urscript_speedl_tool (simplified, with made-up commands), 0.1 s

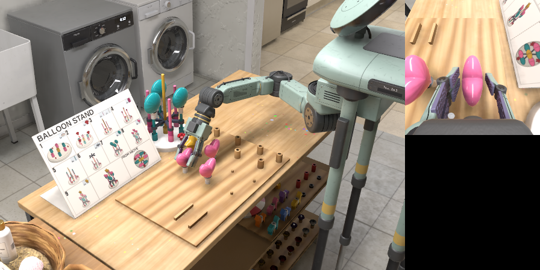R -70 999 1395, -40 76 -51, -79 0 62, 54. Base. Camera 1068, 0 54 84, 100 1 0

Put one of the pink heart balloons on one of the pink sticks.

speedl(in_tool([0.000, 0.000, 0.000, 0.03, -0.02, 0.02]), a=5)
rq_move(224)
set_base([0.000, 0.000, 0.00])
